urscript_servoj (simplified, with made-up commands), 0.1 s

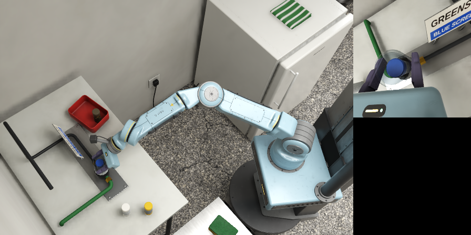R joints 30 71 68 62 105 -36 36, 866 -10 114, 77 18 -61, 23 -97 0, 53. Torso joints 459. Base. Camera 707 643 1583, -11 -48 -87, -99 13 5
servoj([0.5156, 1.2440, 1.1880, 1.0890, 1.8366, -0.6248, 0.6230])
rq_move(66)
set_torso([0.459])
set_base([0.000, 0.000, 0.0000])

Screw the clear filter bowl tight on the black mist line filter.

servoj([0.4256, 1.1221, 0.9379, 1.1422, 1.7225, -0.6080, 1.0610])
rq_move(99)
set_torso([0.460])
set_base([0.000, 0.000, 0.0001])
